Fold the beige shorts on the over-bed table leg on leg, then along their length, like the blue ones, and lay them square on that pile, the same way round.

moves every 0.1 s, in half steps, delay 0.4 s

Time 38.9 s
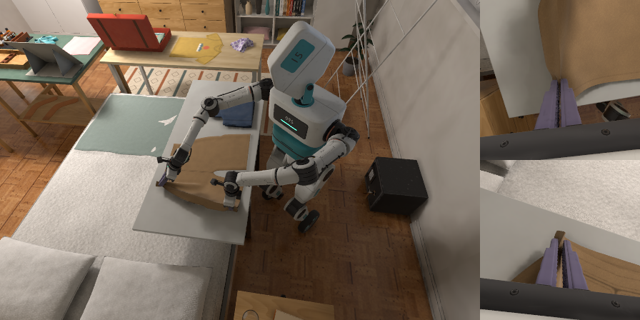C553 R378805440441580491492505600008e452732510 L476798399491600503519498598004e552706386

R504470527 L506444550504500504500
R504470530499498501500 L507446557504500504500
R505472531499498501500 L509450558503500506500
R505476534496498501500e499482545 L509452564501500504500e507480507
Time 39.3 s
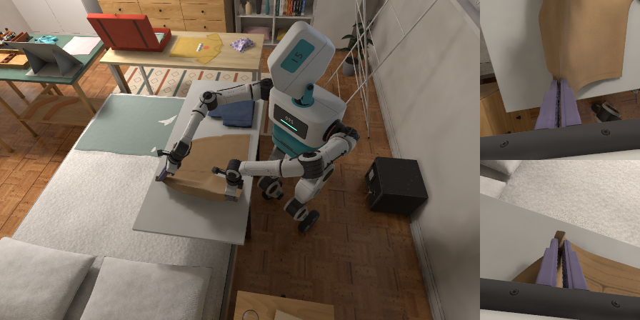C553 R379798444441580489491507599008e450728518 L477785406487599505519497598004e556696386

R505478534 L510458565503500503500e504466521
R505480537497500500500 L509464567504500504500
R505482537499500501500 L509468567503500506500
R505486537499500501500 L509474567503500506500
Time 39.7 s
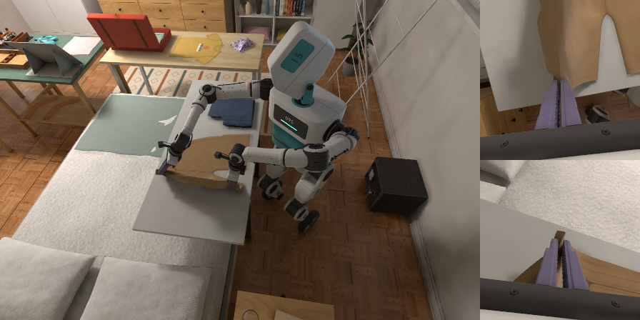C553 R380792451440579487490509599008e449725528 L479773418483598507519496598004e559688388

R505490534496500501500 L509478564503500506500
R505490534 L509482564504500504500
R504492533499498501500 L509486561504500504500
R504496530499498501500 L507490557503502506500
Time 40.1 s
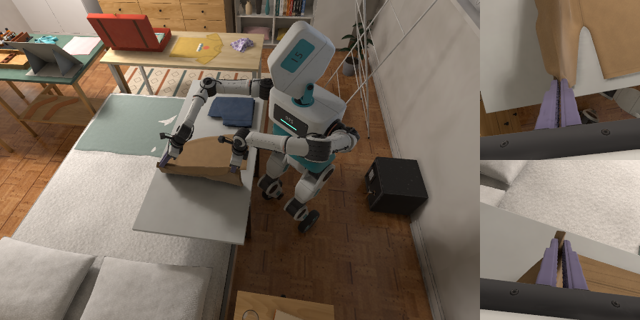C553 R381787459439578485490511599008e450722538 L481765433479597509519495598004e560681393

R504498527496500501500 L508494551503502506500
R502498526 L508498548501500504500
R502500523499498501500 L506498541503500506500
R502500520499498501500 L505500537504500504500
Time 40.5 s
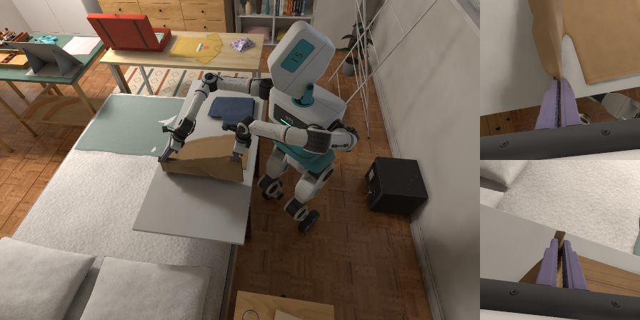C553 R383785466438577482489514598008e451722547 L483761447475596511519494598004e559676398

R503500517497500503500 L504500530504500504500
R501500513 L504500524503500506500
R501502507 L504500513
hold
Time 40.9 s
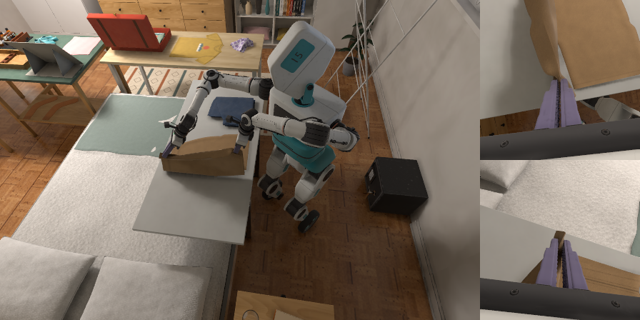C553 R383784472437575480488516598008e453722554 L485760458471595512519494598004e559674403

hold
hold
hold
hold
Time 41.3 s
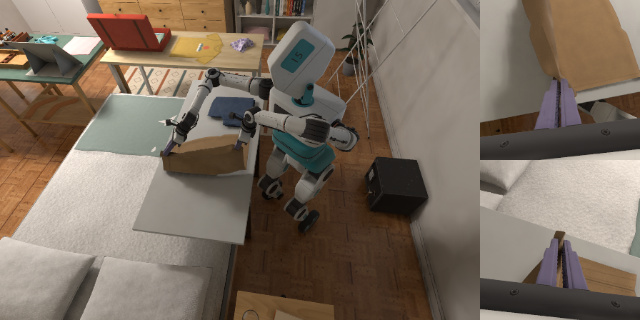C553 R384784475437574479488517598008e455723558 L485760463468594513519493598004e559672405

hold
L500500500
hold
hold
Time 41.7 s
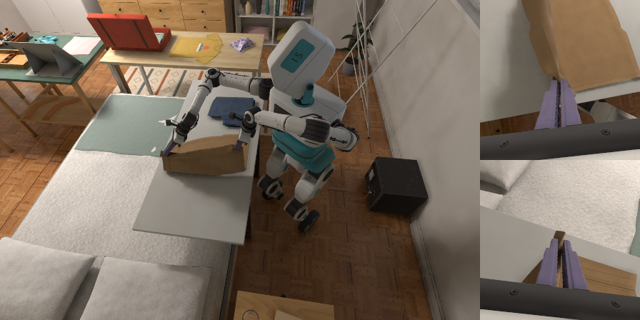C553 R384785475437574479488517598008e455723558 L485760463469594514519492598004e559672405

hold
hold
hold
hold
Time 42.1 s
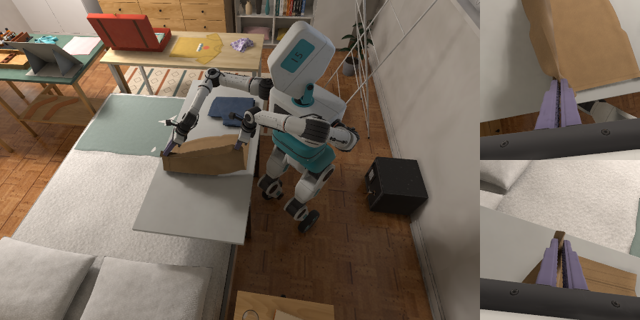C553 R384785475437574479488517598008e455723558 L485760463469594514519492598004e558672405

hold
hold
hold
hold
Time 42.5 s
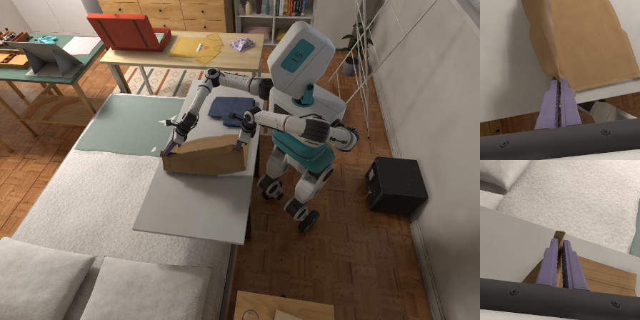C553 R384785475437574479488517598008e455723558 L485760463469594514519492598004e558672405

hold
hold
hold
hold
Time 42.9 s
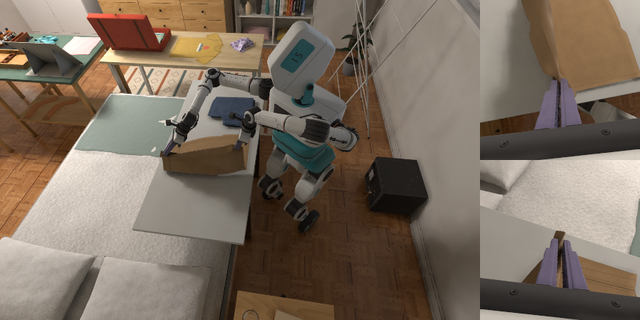C553 R384785475437574479488517598008e455723558 L485760463469594514519492598004e558672405

R499500499500498500500
R499500496 L500500497 B500500498
R501500496 B500500496
R500500494 L501500496 B500500495
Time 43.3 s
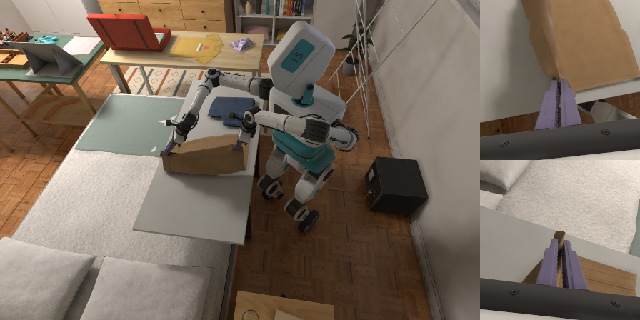C553 R384785475437574479488517598008e455723558 L485760463469594514520492598004e558672405

R500500492500498500500 L503498494500498500500 B500500494
R502500487 L503498494 B500500492
R502500484500498500500 L502500493500498500500 B500500490
R500500480499496501500 L503500489500496500500 B500500489
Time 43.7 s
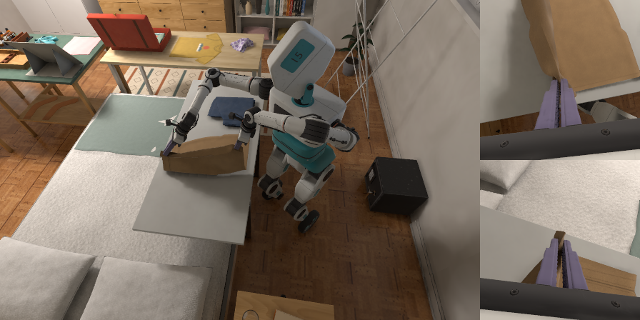C553 R384785475437575479488517598008e455723558 L485760463469594514520492598004e558672405

R502500476 L504498487500496500500 B500500488
R502498470500496500500 L504498487500496500500 B500500487
R502498468500494500500 L506500486500496500500 B500500486
R502500465500494500500 L506500483500494500500e513490499 B500500484
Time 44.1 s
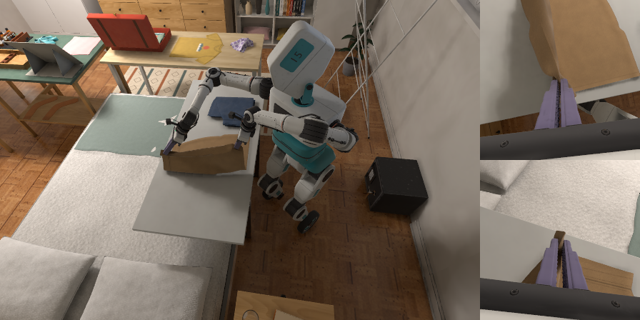C553 R384785477437575480489517598008e456723559 L485760464469594514521492597004e557672405

R503500463500494500500 L506500483500494500500 B500500483
R505500459500494500500e491496470 L507498482500494500500 B500500482
R504500455500494500500e491490470 L507498479500494500500 B500500481
R504498452499494501500e489498469 L506500477500494500500 B500500480
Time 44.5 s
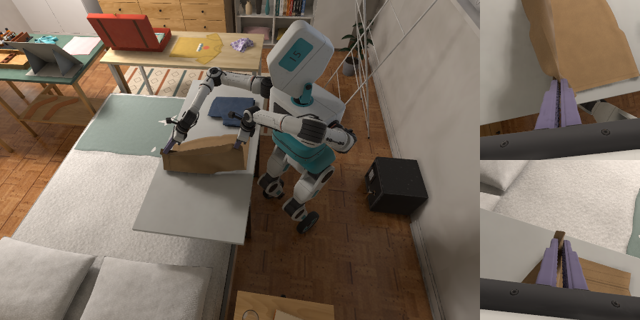C553 R383785479436574480489517598008e457723560 L485760464469594514522492597004e555671404

R502498451500492500500e489502466 L507500476500492500500 B500500479
R502500448500492500500e488500462 L509500475500492500500 B500500479
R505500445500492500500 L508500473500492500500 B500500478
R507500444500492500500 L508498473500492500500 B500500477
